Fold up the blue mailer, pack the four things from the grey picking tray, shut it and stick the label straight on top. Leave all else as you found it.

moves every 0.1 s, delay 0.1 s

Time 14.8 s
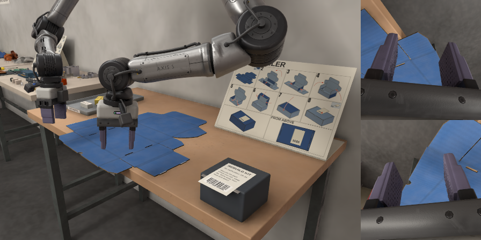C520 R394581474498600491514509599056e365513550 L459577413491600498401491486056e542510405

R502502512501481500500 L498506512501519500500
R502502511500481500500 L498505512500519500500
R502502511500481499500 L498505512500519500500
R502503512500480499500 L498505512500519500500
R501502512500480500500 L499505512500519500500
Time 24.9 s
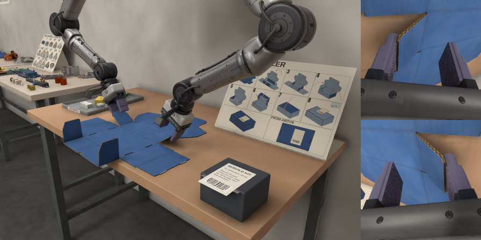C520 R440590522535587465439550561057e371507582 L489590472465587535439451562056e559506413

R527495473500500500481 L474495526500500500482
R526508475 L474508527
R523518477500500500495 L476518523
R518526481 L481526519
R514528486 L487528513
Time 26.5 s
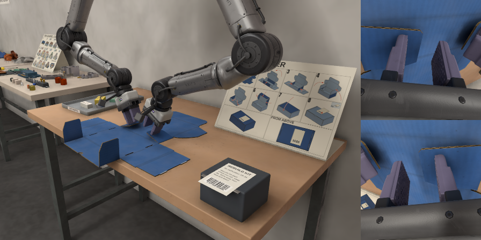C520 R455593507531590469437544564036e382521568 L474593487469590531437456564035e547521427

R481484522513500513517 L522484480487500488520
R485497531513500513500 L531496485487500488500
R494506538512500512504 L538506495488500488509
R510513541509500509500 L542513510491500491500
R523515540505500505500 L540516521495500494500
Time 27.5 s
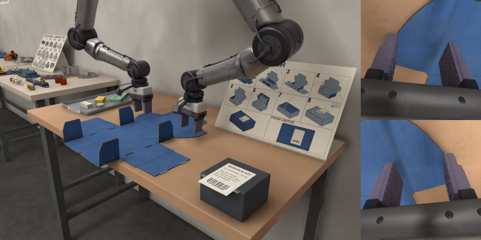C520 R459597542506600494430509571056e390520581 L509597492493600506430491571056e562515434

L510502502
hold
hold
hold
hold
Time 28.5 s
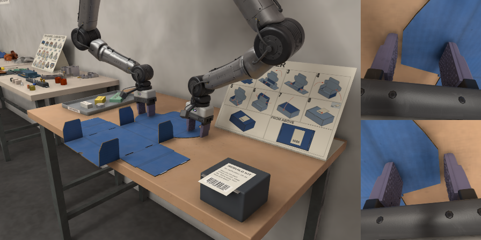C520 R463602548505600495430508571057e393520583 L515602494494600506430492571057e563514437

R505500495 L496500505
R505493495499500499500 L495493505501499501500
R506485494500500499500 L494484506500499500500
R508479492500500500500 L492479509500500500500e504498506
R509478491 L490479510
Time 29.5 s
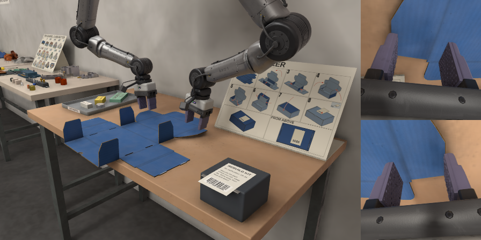C520 R464595547514598486431520570056e391518585 L515596495486598514431480570056e566511435

R498508503489500489500 L503507498511500510500
R504500496491500491500 L497500504509500509500
R507495492492500492500 L493495508508500508500
R511484488492500492500 L489483511508500508500
R513473486492500492492e495496502 L485473515508500508492
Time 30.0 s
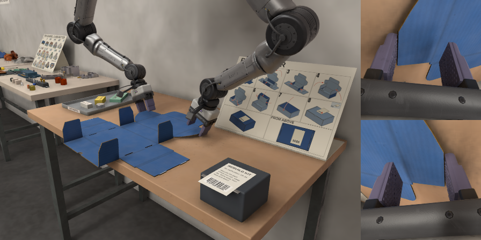C520 R464598547530591470436542564057e387513590 L515597495471591530436458565057e568507430

R522471478 L477471523506500506500
R526479473497500498482 L474479526503500502482
R529494471499500499500 L471494529
R529509471500500499492 L471510529500500501484
R524522476 L475523525500500501500
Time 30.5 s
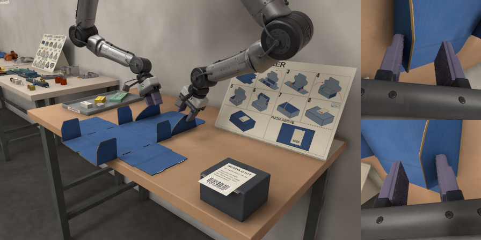C520 R475589535535587465439550562036e390517586 L503588507465587536439450561039e566510432

R518528482 L482529518
R509520490 L490521509
hold
hold
hold
R495490504504499505504 L505484495495500495510
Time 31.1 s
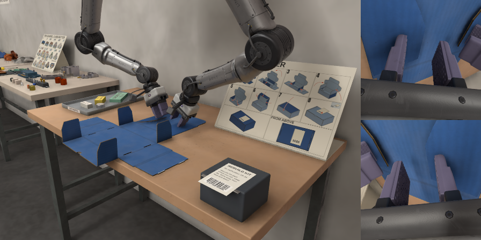C520 R482597529535587465439550562036e398524579 L497597513465587535439450562036e559518441

R490479509509499510507 L511468489490499490512
R485478515512500511500 L515470486489495487500
R483487517512500511504 L515482488490491487513
R478501514512500512500 L513490489490489488500
R474513508512500512494 L513492489490488488500
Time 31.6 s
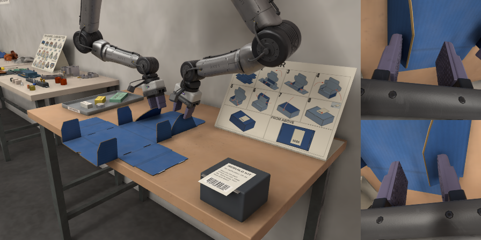C520 R476589534522595479433530568043e396523580 L502587508479595521428470563049e563515441

R472521499511500511500 L513494490491488488500
R473523493510500510500 L512495493492487488500
R476521488508500508494 L511496498493486490500
R481516486506500506500 L509496503494485493500
R489508490503500504494 L506498511497484496500
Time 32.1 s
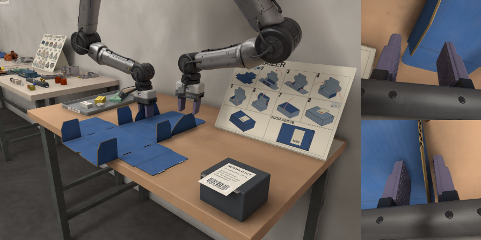C520 R463599533503600497430504571031e395525574 L508583504497600503412496547049e567514449

L503499518499482498500
R500500500500500500494 L502500523500481500500
L501501524500481500500
R500500499500500500494 L501501523500481500500
R500500500 L500501523500481500500
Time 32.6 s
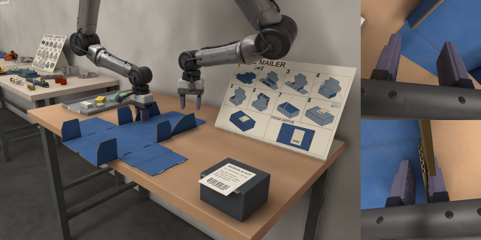C520 R460601531500600500430500571019e395526571 L510583514500600500401500516049e569513462

R500500501500500500496 L500501524500481500500
L500502524500481500500
R500500500500500500497 L500503523500481500500
L499504522500481501504
R500500500500500500497 L497506520499482503500
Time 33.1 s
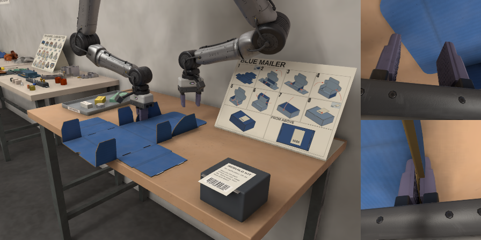C520 R460601531500600500430500571003e395526571 L510584526500600500402500481049e570511477

L496508519498483504510
L494511518496483506500
R500500500500500500504 L493513517495484508513
L492515516495484509500
L492516515495484509505
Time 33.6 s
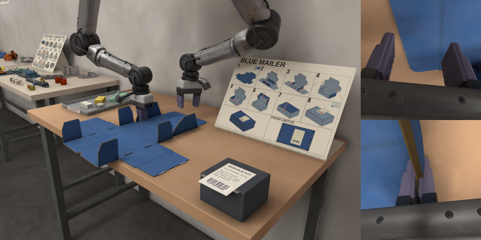C520 R460601531500600500430500571002e395526571 L508589536492599494413490451065e567509490

L491516514495484508500
L491514513495485508500
L494509508497490505500
hold
hold
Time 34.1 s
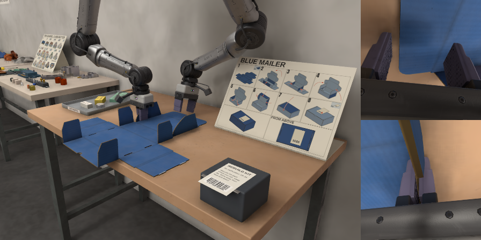C520 R460601531500600500430500571002e395526571 L503596543482597482431474432070e560509500

hold
R499499500504500496500 L499503499
R499497500507500493500 L499505498
R499498499505500494500 L498507497
L497506497
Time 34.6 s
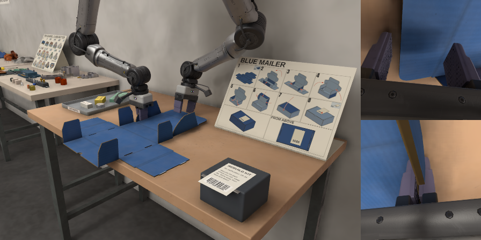C520 R460601531503600503429500571002e393525570 L503597542482597482431474432070e559510500

L494503494
L491499490
R500502500499500502500 L491492490
R500504501497500504500 L493485493500500500494
R503506503496500504500 L493481494
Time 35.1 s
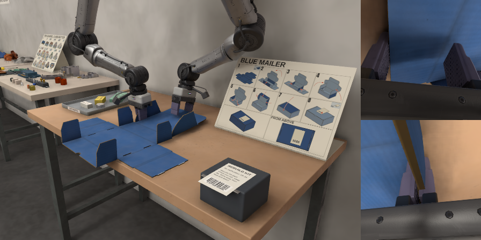C520 R459600530505600505430500571002e393525570 L500598539482597482431475432070e559511498

R503507503496499504500 L491480492
L489481490499500501500
L487484488498500502494
L486488488497499504500
L485491486495499505494
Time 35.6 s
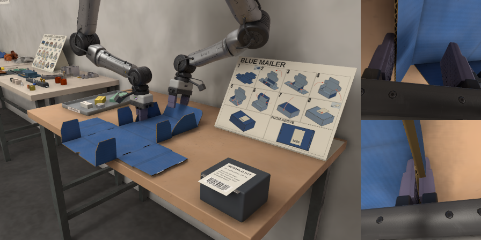C520 R460601530500600500430500571002e395526571 L496589534481596481431473433059e562509497

L484496485493500507500
L483501485493500508494
L489503489495500506500
L496501496498499502500
L506495505504499495500
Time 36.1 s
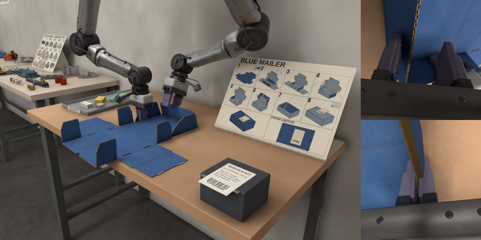C520 R460601530500600500430500571002e395526571 L489587528472592473434461436047e561510496

L512489511510500490504
L513486508512502488500e509494499
L510486500510505488508
L506489487507510491500
L504494477504515494507
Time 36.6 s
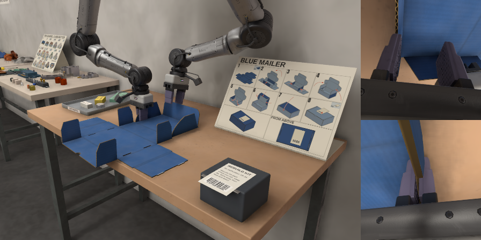C520 R460601531500600500430500571002e395526571 L493582530486598486428481433053e564508496

L504498470503518495500
L504498469502519495505
R500505501500500500500 L504497470502519495500
L503497470502518495504
L502498471503518495500
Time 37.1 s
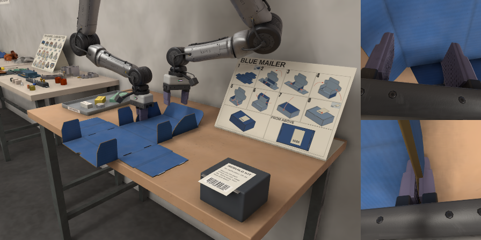C520 R460601531500600500430500571002e395526571 L495580516494600495409492459065e567512481

L500498471502518495505
L494498469501519496500
L488499468500519497504
L482500467500519498500
L478501468500518498504
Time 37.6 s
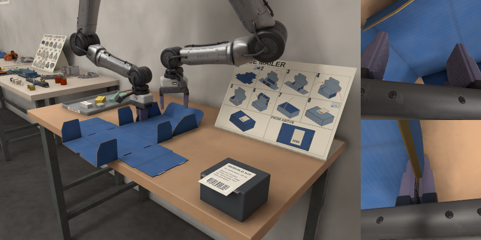C520 R460601531500600500430501571002e395526571 L494579502500600499401500488077e564517464

L476501467499518498500
L476501467499519498504
L476500468499519498500
L476500468499519498504
L476501468499519498500
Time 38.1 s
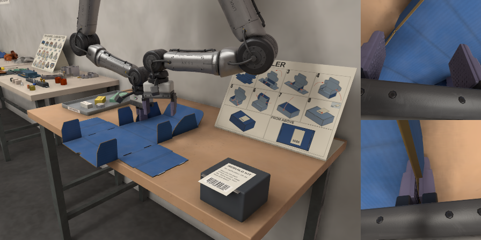C520 R460601531500600500430501571002e395526571 L482579484503600498403504522086e553524449

L476501468499519498504
L476502469499519498500
L476505469499518498500
L475517470499518497500
L475529473499517496500
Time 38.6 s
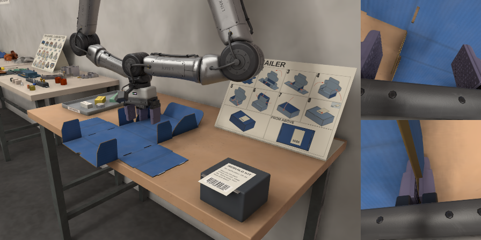C520 R460601531500600500430501571002e395526571 L469580468506600495416508554094e539527434

L481538482499512497500
L489542490499506499500
L497537496e491504508
L499527499
L501515501
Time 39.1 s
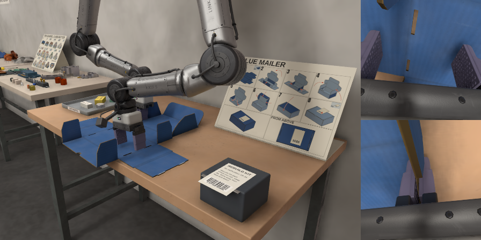C520 R460601531500600500430501571002e395526571 L459599457509599491430513571094e527529430

hold
hold
hold
R498493499497500503500
R496481497494500506500
